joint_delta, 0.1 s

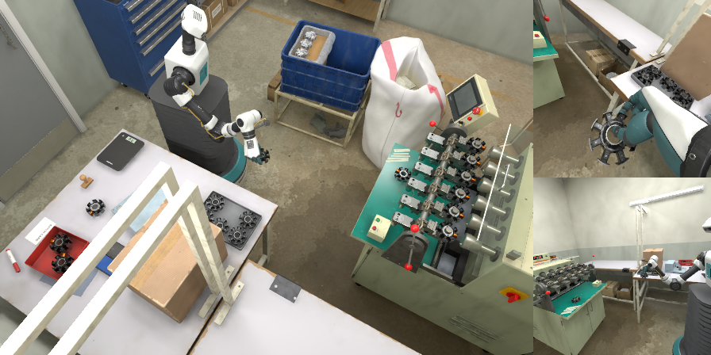R joints 44 2 105 -27 -108 57, 567 -316 908, 29 11 -95, 37 -93 0, 13, tips 15 28 124, 16 65 125, 6 45 62, -10 43 56, -22 42 51. Torso joints 222. Base. Camera 1002 -1300 2469, -20 49 -85, 93 38 0

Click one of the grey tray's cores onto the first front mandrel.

R501501501501497500487t505529489i504473489m500500500r500500500l501499501 B521496515
